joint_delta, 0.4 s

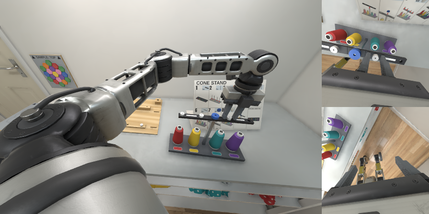R joints 125 42 -98 108 -60 97 -114, 374 -152 364, 0 0 -100, 0 -100 0, 110. L joints 94 27 -87 78 92 -95 93, 518 128 225, 0 0 -100, 66 -75 0, 29. Torso joints 417. Base. Head 49 38. Camera 96 66 523, 51 60 -62, 76 -65 0

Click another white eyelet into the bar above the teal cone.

R498501498503497497501500 L513497497495510496498500 T503 B500500500
